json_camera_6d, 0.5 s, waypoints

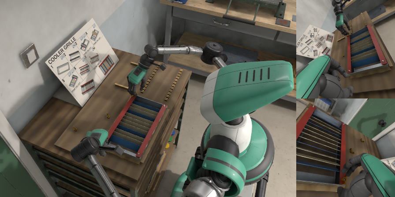R -53 -38 1341, -1 66 75, -72 52 -46, 32, tips 15 23 124, 24 69 125, 6 70 125, -10 40 66, -21 39 60. L -166 193 998, 1 62 79, -8 79 -61, 12, tips 15 -28 124, 15 -66 126, 7 -44 74, -10 -40 66, -21 -39 60. Base. Camera 1080, 1 -66 -75
{"right": {"position": [-0.053, -0.038, 1.341], "rotation": [0.697, 0.546, -0.464, -0.717, 0.521, -0.464], "gripper": 0.032, "thumb": [0.015, 0.023, 0.124], "index": [0.024, 0.069, 0.125], "middle": [0.006, 0.070, 0.125], "ring": [-0.010, 0.040, 0.066], "little": [-0.021, 0.039, 0.060]}, "left": {"position": [-0.166, 0.193, 0.998], "rotation": [0.997, 0.055, -0.057, -0.078, 0.786, -0.614], "gripper": 0.012, "thumb": [0.015, -0.028, 0.124], "index": [0.015, -0.066, 0.126], "middle": [0.007, -0.044, 0.074], "ring": [-0.010, -0.040, 0.066], "little": [-0.021, -0.039, 0.060]}, "base": [0.000, 0.000, 0.000]}

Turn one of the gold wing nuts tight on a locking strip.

{"right": {"position": [-0.078, -0.042, 1.367], "rotation": [0.786, 0.469, -0.402, -0.618, 0.585, -0.526], "gripper": 0.031, "thumb": [0.015, 0.023, 0.124], "index": [0.024, 0.070, 0.125], "middle": [0.007, 0.071, 0.125], "ring": [-0.010, 0.040, 0.065], "little": [-0.021, 0.039, 0.060]}, "left": {"position": [-0.165, 0.192, 0.999], "rotation": [0.997, 0.052, -0.053, -0.074, 0.787, -0.613], "gripper": 0.013, "thumb": [0.015, -0.027, 0.124], "index": [0.015, -0.066, 0.125], "middle": [0.007, -0.044, 0.074], "ring": [-0.010, -0.041, 0.066], "little": [-0.021, -0.039, 0.059]}, "base": [0.000, 0.000, 0.000]}
